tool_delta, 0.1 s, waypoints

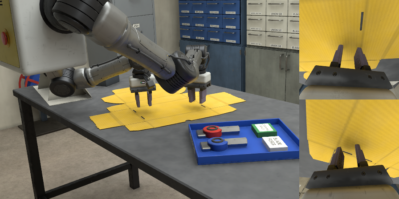R 154 444 1471, -1 100 0, -85 -1 52, 33. L -53 443 1468, 0 100 0, -99 0 -13, 33. Base. Camera 484, -2 28 96, 100 7 0

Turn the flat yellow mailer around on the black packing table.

R500501501500499501500 L503502501499501498500 B500500500
